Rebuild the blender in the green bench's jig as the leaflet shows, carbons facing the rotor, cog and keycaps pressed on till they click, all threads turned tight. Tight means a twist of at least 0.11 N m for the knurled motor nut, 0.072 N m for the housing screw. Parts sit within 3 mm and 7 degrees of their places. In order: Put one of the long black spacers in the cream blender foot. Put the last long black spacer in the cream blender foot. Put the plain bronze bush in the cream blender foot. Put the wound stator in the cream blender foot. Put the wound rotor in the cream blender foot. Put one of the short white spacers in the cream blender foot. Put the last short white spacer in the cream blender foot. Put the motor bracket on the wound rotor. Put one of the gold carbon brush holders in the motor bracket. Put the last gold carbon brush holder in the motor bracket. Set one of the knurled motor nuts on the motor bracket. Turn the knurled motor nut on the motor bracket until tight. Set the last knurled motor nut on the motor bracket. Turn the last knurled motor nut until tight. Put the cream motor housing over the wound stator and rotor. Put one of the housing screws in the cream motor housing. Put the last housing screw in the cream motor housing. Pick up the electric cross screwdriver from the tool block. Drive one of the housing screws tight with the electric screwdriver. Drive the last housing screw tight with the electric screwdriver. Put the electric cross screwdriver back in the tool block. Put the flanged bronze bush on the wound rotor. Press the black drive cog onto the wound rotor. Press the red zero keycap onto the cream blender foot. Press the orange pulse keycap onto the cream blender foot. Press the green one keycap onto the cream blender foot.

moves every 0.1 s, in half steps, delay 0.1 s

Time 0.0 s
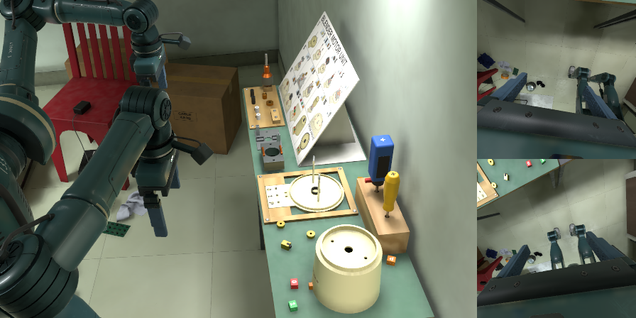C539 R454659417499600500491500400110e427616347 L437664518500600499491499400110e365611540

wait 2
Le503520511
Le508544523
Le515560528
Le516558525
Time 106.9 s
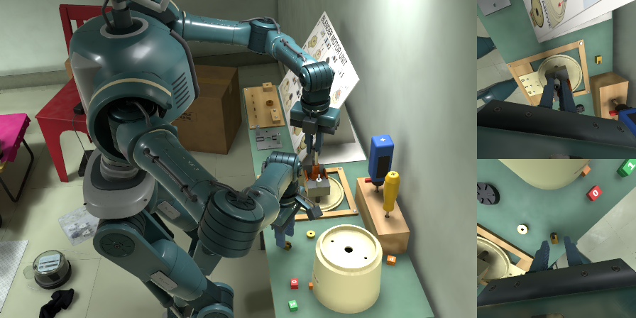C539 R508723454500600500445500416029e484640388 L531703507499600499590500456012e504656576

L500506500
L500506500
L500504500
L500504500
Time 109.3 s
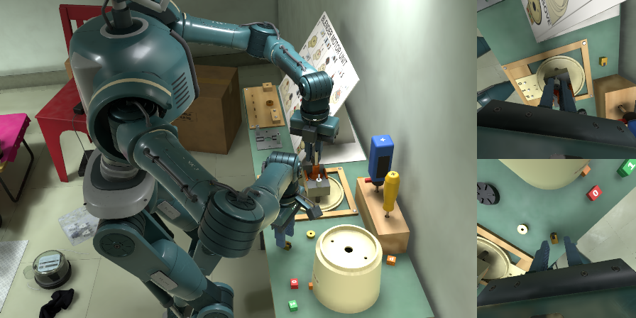C539 R508723454500600500445500416029e484640388 L531709507499600499590500456012e503658576

L500506500
L500512500
L500516500
L500514500
L500510500
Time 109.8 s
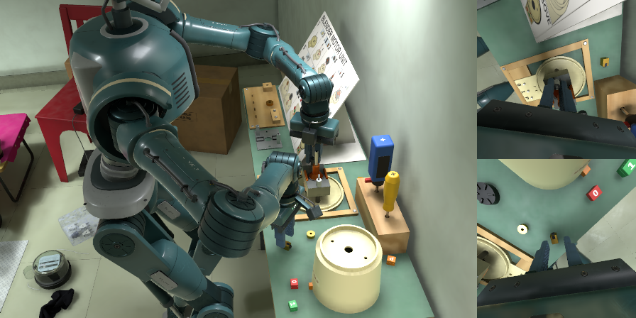C539 R508723454500600500445500416029e484640388 L531711507499600500590501456012e503659576

L500508500
hold
hold
hold
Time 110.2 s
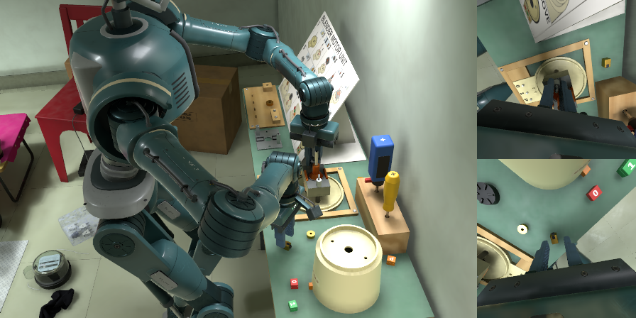C539 R508723454500600500445500416029e484640388 L531713507499600499590500456012e502660576

L500500500500500500510
L500500500500500500508
hold
hold
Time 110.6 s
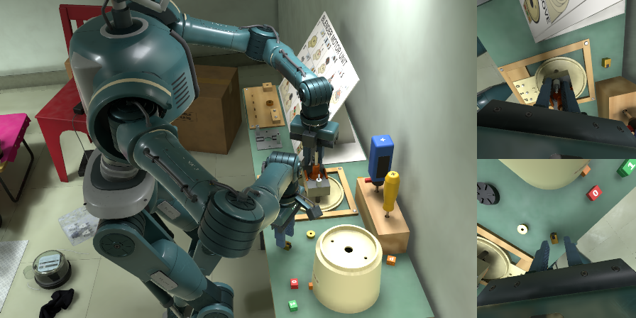C539 R508723454500600500445500416029e484640388 L531713507499600499590500456020e502660576

L500492500
L500480500
L499460502
L498440504
L495438513500502500500e508466515
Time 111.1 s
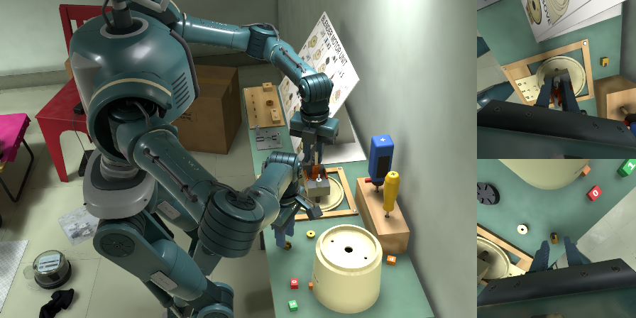C539 R508723454500600500445500416029e484640388 L531709507499600499590500456020e503659576

L487454525500504500500
L477480547500506500540
L464500567500508500540
L455518585500510500540
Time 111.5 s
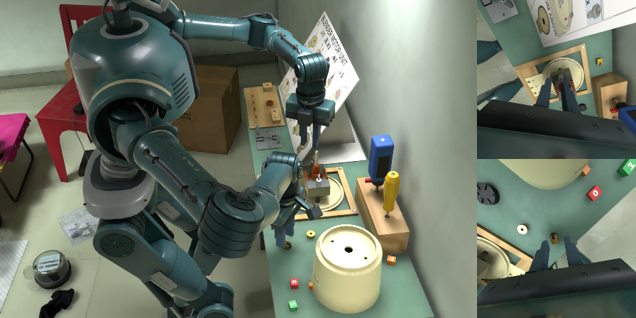C539 R508723454500600500445500416029e484640388 L528699512500600499589500454021e503654583

L450526594502512501540
L448532599502512501540
L448538597502512501540e441510593
L450544594500514500540e434506590
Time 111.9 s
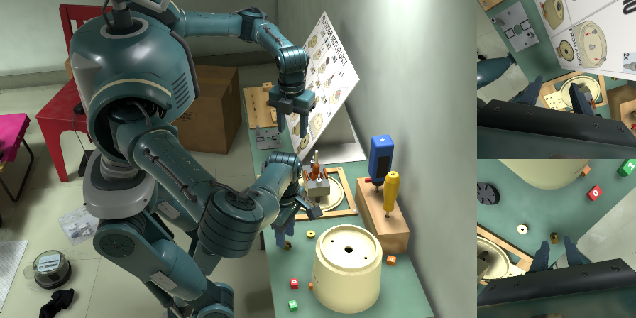C539 R508723454500600500445500416029e484640388 L518704531500600500585500447057e494657602

L451546592500514500540e427504586
L455542585502510501500e431498574
L463536571502508501500e438500558
L473526551502506501500e453496541
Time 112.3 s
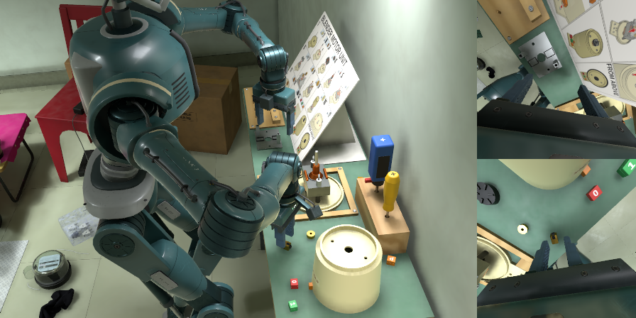C539 R508723454500600500445500416029e484640388 L507713550500600500580499439093e480658620

L481518535500506500500e465496527
L488512523
L493506512
L498502508
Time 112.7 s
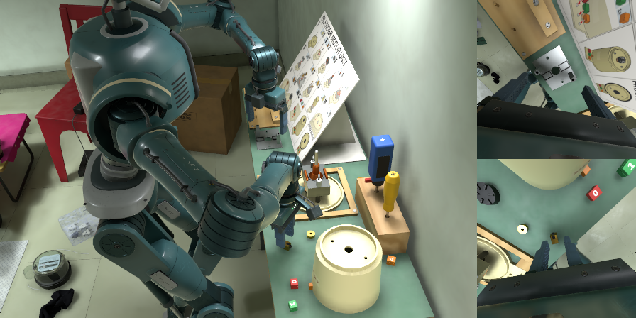C539 R508723454500600500445500416029e484640388 L503717558500600500577499436106e472658626

hold
hold
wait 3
L502512501
L504522502502500501500
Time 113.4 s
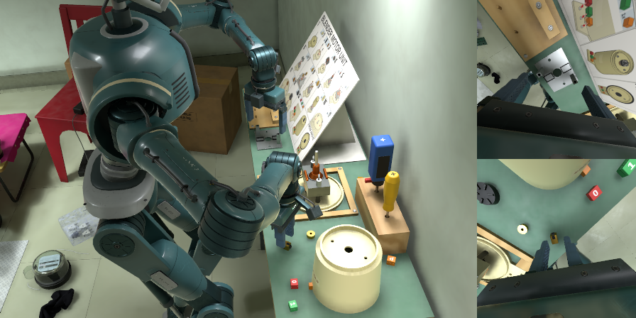C539 R508723454500600500445500416029e484640388 L503717559500600500577500436106e471657627

L504534502
L502540501
L500534500
L500524500
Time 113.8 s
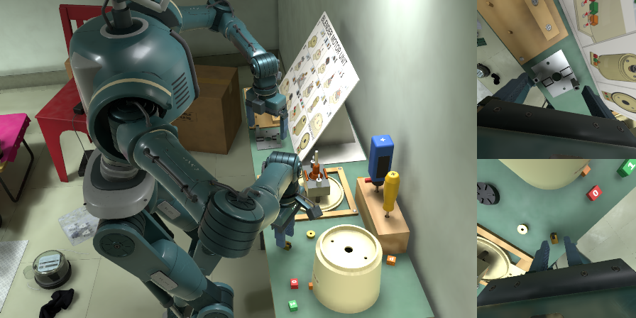C539 R508723454500600500445500416029e484640388 L503724560500600501577500436106e471660626

L502514501
L499510502
hold
L500502500
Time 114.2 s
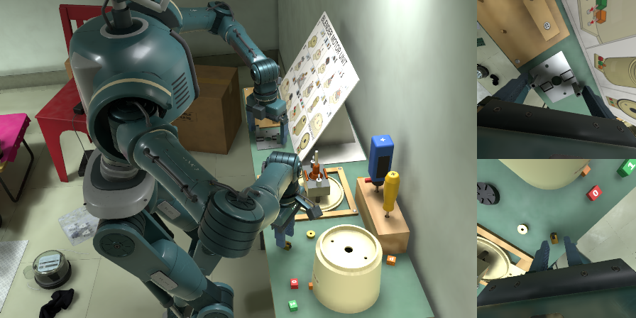C539 R508723454500600500445500416029e484640388 L503727560500600500577500436106e470662626

L500500500500500500460
L500500500500500500460
L500500500500500500460
L500500500500500500460
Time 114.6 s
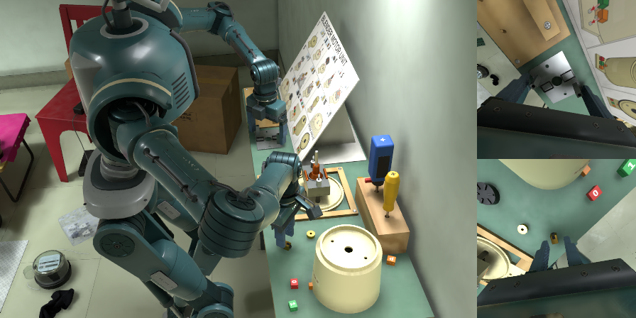C539 R508723454500600500445500416029e484640388 L503728560500600500577500436097e470662626

L500500500500500500460
L500500500500500500490
L500500500500500500490
L500500500500500500490
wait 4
L503488495
L507476490
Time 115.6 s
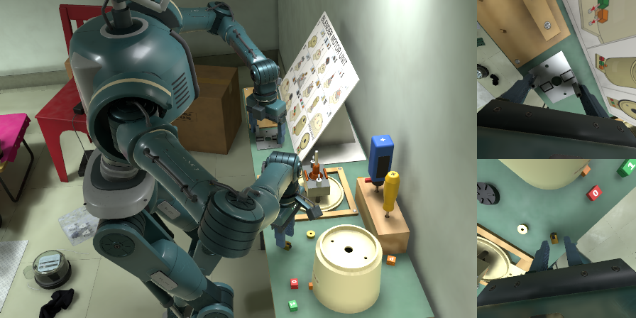C539 R508723454500600500445500416029e484640388 L503727560500600500577500436090e471662626

L516458474
L524448459
L535440439
L543438428e569486442
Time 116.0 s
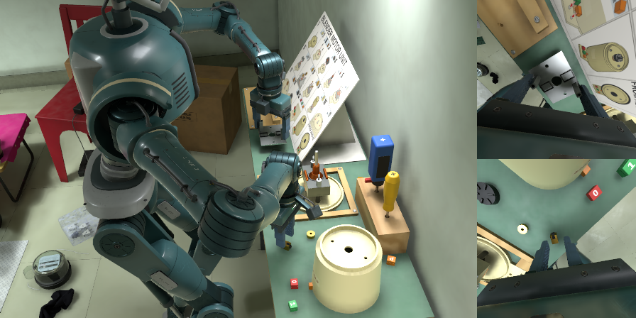C539 R508723454500600500445500416029e484640388 L507719554500600501577500436090e475661623

L547436421e574478433
L547436421
L545438420498500499500
L547438421
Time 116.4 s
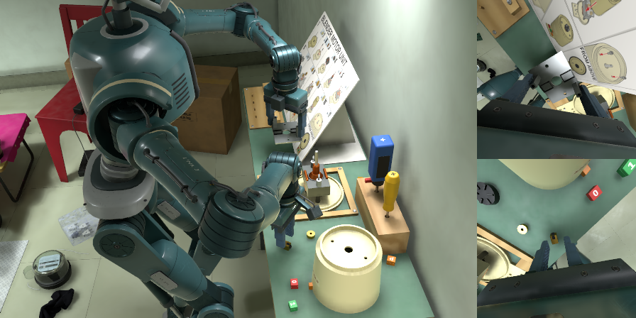C539 R508723454500600500445500416029e484640388 L517705537500600501577501436090e490657609

L548436419
L547438421
L545442420
L546450422
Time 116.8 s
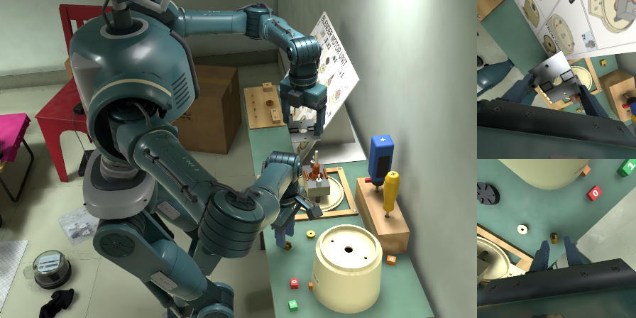C539 R508723454500600500445500416029e484640388 L527692520500600500577500436090e501652592

L539470430
L533492443
L523506460
L515510476
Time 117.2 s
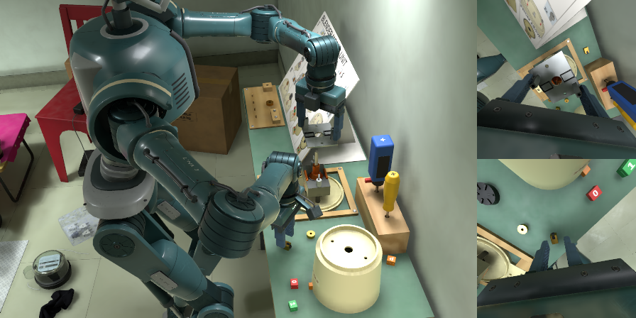C539 R508723454500600500445500416029e484640388 L534687507500600500577500436090e506647576

L509508487
L506506492500498500500
hold
hold
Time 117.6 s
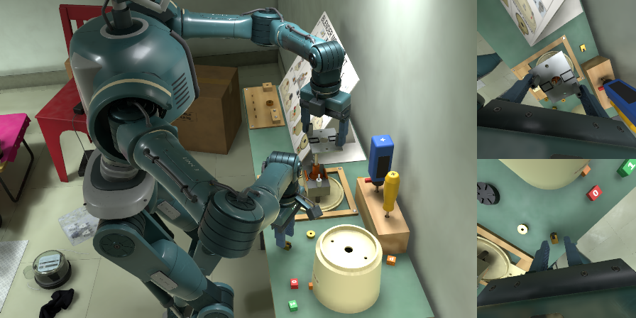C539 R508723454500600500445500416029e484640388 L536689504500600500577500437090e506647571

hold
L500500500
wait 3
R504512502500502500500 L493500492e501492498
R507522504 L486500484
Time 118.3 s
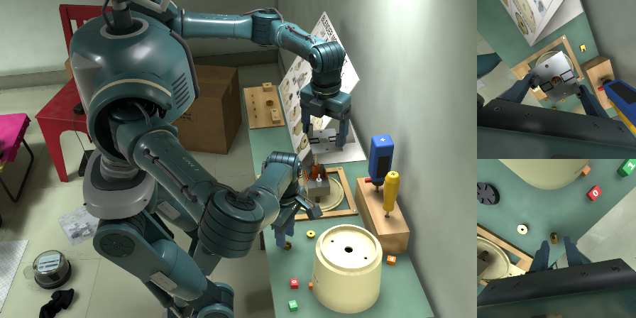C539 R508724454500600500445500416029e484640388 L536689504500600500578500437090e506647571

R507526504500502500500 L479502475
R504524502 L475506471
R502518501 L480518478500502500500
R500512500 L487532486
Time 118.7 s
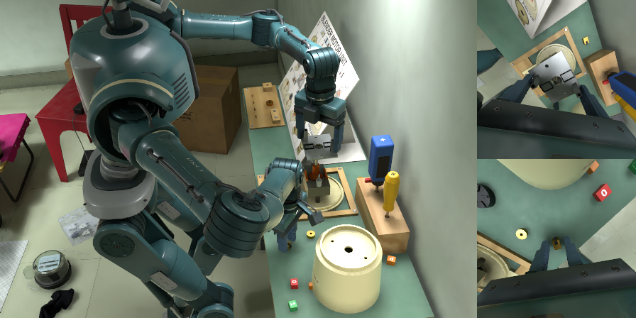C539 R509729454500600500444500417029e486642390 L532690499500600500577500437090e507647568

L496540495
L498540499
L500532500
L500522500
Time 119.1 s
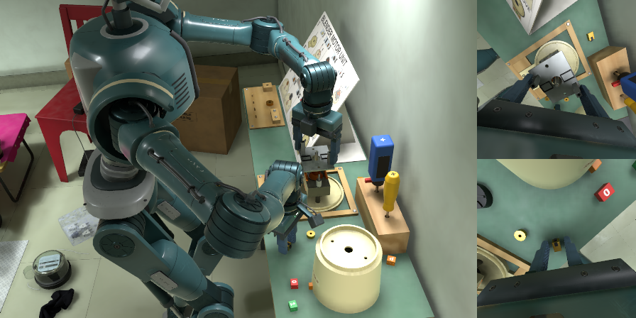C539 R509730454500600500444500417029e486642390 L531698498500600500577500436090e506651567

L500514500
L500508500
L500504500
hold
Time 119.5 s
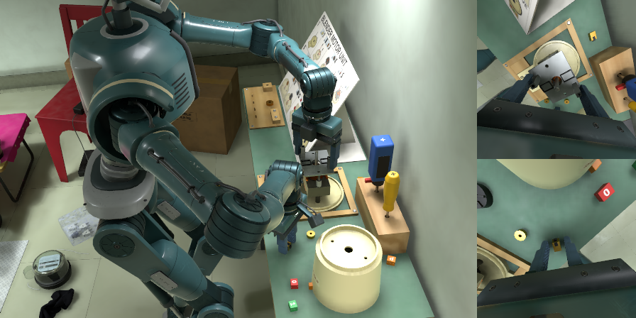C539 R509730454500600500444500417029e486642390 L531701498500600500577500436090e505653567

R500500500500500500470
hold
hold
hold
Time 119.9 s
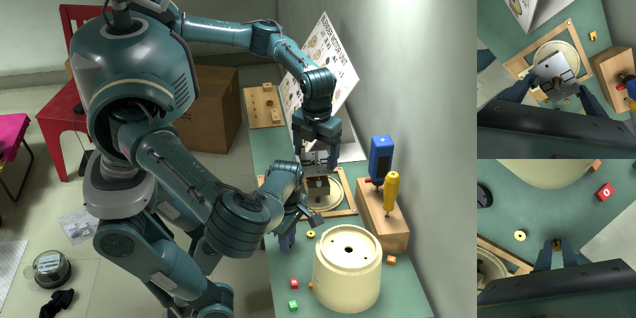C539 R509730454500600500444500417015e486642390 L531701498500600500577500436090e505653567

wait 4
L502500501
L502502501501500503500
L501504503
L500504500
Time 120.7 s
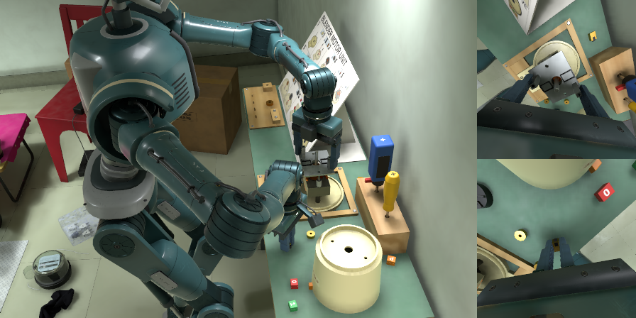C539 R509730454500600500444500417013e486642390 L531701498499600500577501436090e505653567

L500504500
L498504499
L500504500
L500504500
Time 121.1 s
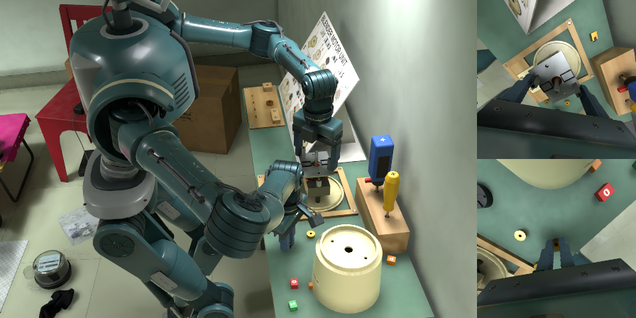C539 R509730454500600500444500417013e486642390 L531702498499600501577501436090e505653567

L500506500
L500508500
L500510500
L500512500
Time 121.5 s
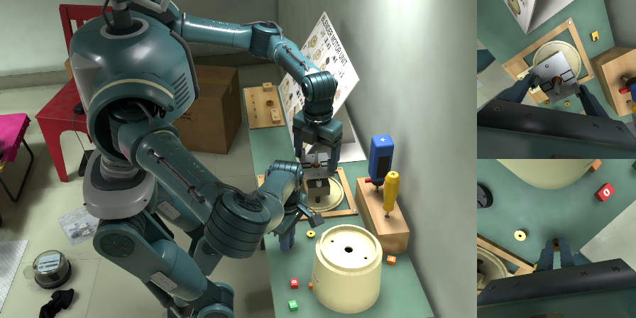C539 R509730454500600500444500417013e486642390 L531704498499600501577501436090e505654567

L499510502
L499506502
L499504502
L498504499
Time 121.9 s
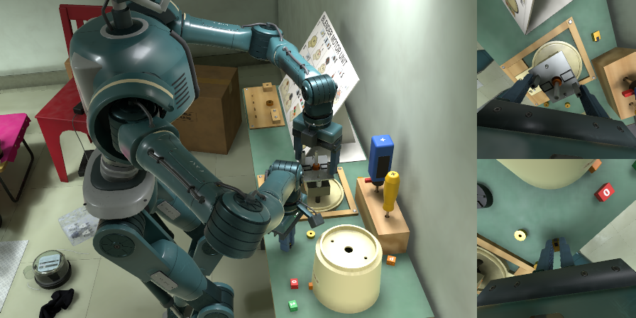C539 R509730454500600500444500417013e486642390 L531706498499600500577501436090e505655567

hold
L499502497
hold
hold
L500504500
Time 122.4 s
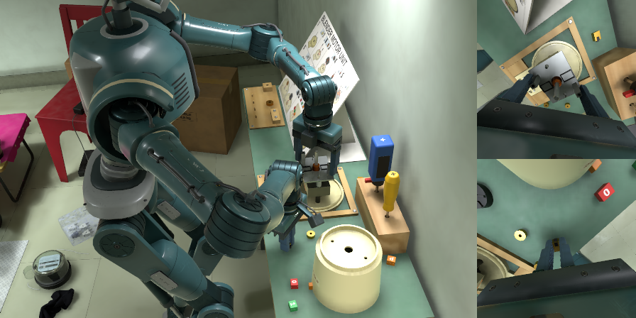C539 R509730454500600500444500417013e486642390 L531706498499600501577501436090e505655567

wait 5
L500502500
L502502501
hold
L501502503
L498502504
L497498501
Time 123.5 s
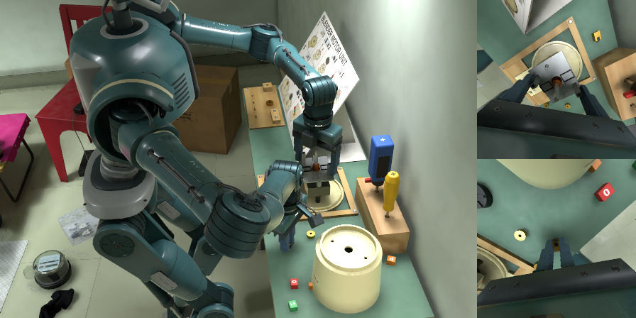C539 R509730454500600500444500417013e486642390 L531706498499600500577501436090e505656567

L496498500
L496498498500500500500
hold
L497498496
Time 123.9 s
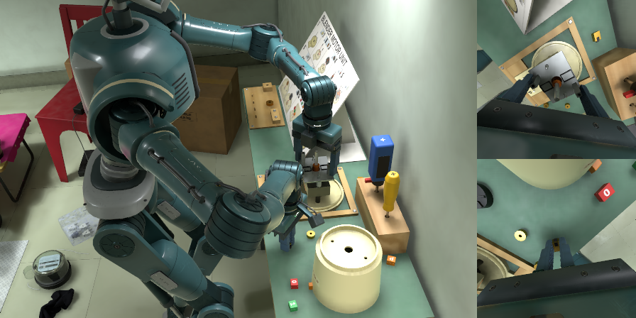C539 R509730454500600500444500417013e486642390 L531706498500600500577500436090e505656568

L500498496
hold
L501498498
L502500501
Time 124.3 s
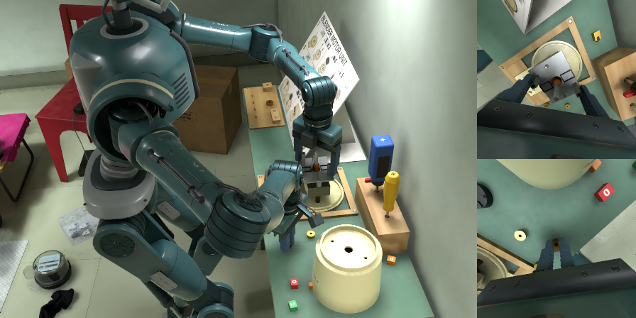C539 R509730454500600500444500417013e486642390 L531706498499600501577501436090e505656567

L500500500
L497500501
hold
hold
L500502500500500500510
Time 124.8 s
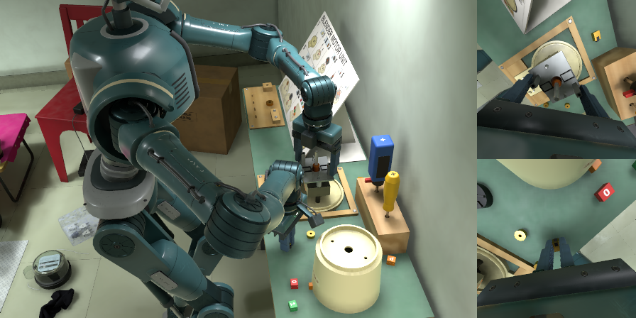C539 R509730454500600500444500417013e486642390 L531706498500600500577500436090e505656567

L500502500500500500508
hold
hold
L500498500
L500488500
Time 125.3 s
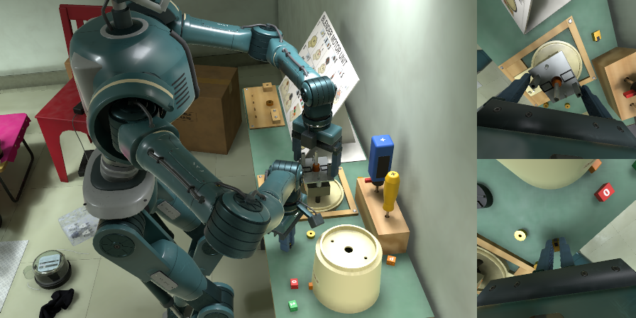C539 R509730454500600500444500417013e486642390 L531707498500600500577500436098e505656567

L499472502
L499452502
R501498503 L499436506500504500500e508462506
R503488506500498500500 L496436520502512501500
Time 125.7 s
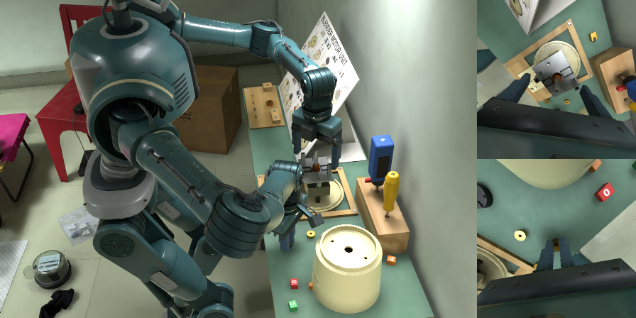C539 R509730454500600500444500417013e486642390 L531699498500600500577500436098e505654568

R506476514500494500500 L492446541500522500460
R511458531500486500500 L483466566499536502460
R517444550500478500500 L479488586499546502460
R525432568500470500500 L475512598502552501460
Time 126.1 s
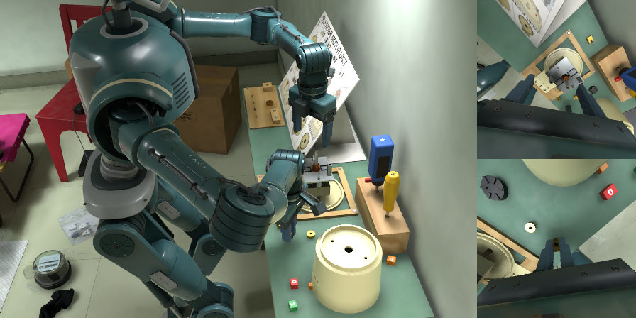C539 R511722460500600500452500412013e490640393 L528690511499600500559500419074e505648581

R530428579499466502500 L474530600502556501460
R530426584499464502500e558462565 L475542598502556501460
R531426587500462500500 L477544599500554500500
R531430587501462498500 L475546598499552502500
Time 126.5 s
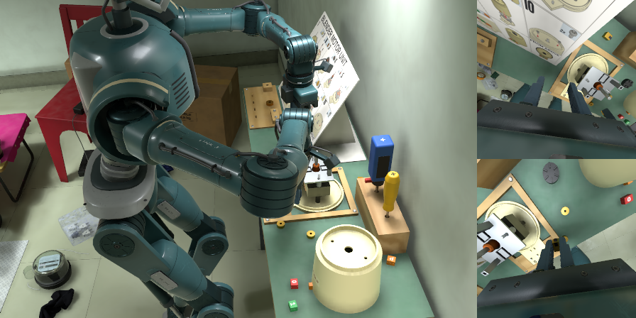C539 R517708475499600500473500404013e499635402 L523696529500600500528500404042e499651596

R530438584500464500500 L474546597501552503500e443506585
R528462571500468500500 L474546595502554501500e439500581
R522488557500474500500 L476546596500554500500
R515504540500482500500 L476546596500554500500
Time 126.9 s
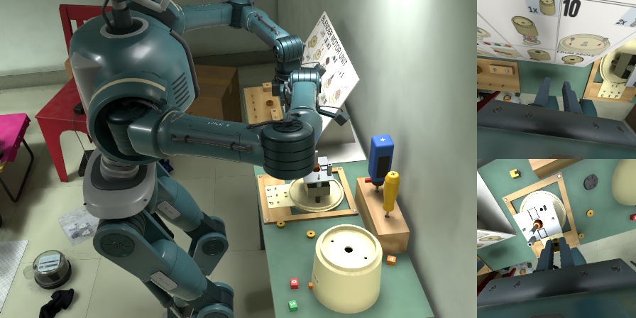C539 R523698493500600500500500400013e510629420 L517707551500600500485500401025e484653618

R510510528500488500500 L476544596502554501500
R507510517503492499500 L476542592502552501500
R504506509 L476540587500548500500
R503502504 L479534573500540500500
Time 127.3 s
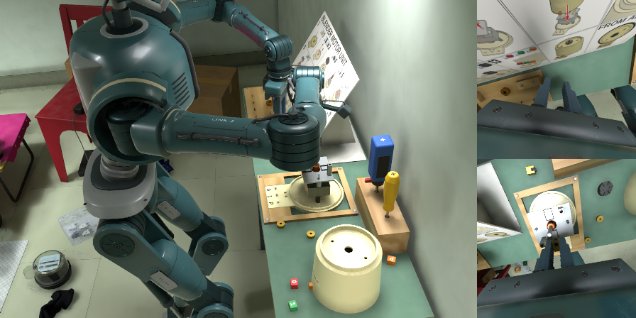C539 R524699497500600500506500400013e511630424 L513715568500600500454500411025e472652628

L485528558502532501500
L491518538502522501500
L493512526500514500500
L496508516500508500500
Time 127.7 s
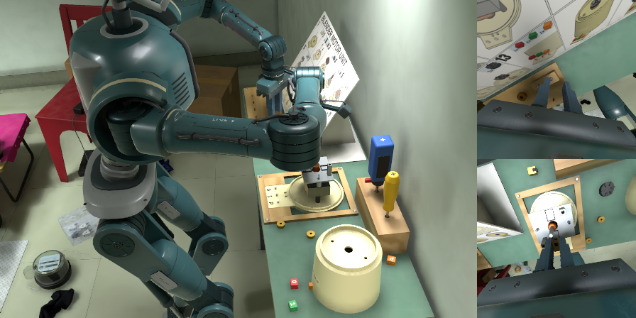C539 R525700497500600501506501400013e511630424 L510720579500600500436500423025e462651634

L497504510500506500500
L500502504
hold
hold
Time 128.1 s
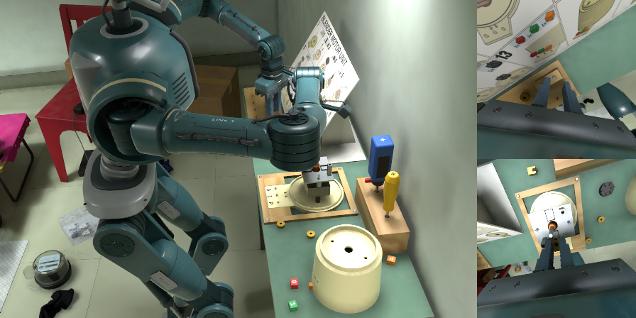C539 R524700497500600501506501400013e511630424 L509721581500600500434500425025e460651635

R501512503500498500500
R502522505
R502528505
R501524503
R500518500
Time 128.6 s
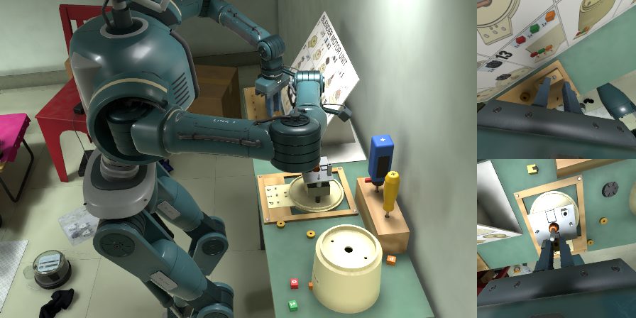C539 R525703498500600500507500400013e512632425 L509721581500600500434500425025e460651635

R500510500
R500506500
R500506500
R500506500
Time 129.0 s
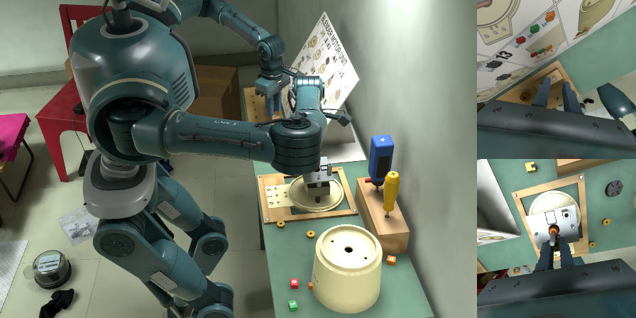C539 R525706498500600501507501400013e512634425 L509721581500600500434500425025e460651635

R498506499
R500504500
R500504500
R501502503
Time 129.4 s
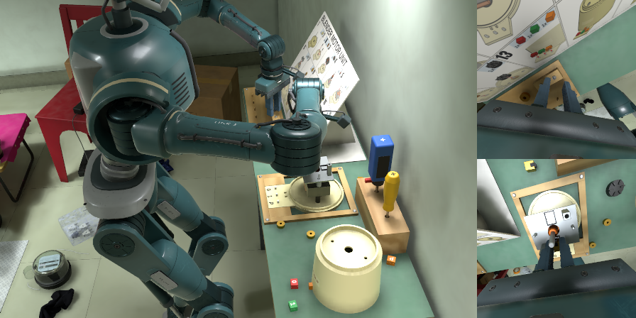C539 R525707498500600501507501400013e512634425 L509721581500600500434500425025e460651635

hold
hold
R503502499
R501502498
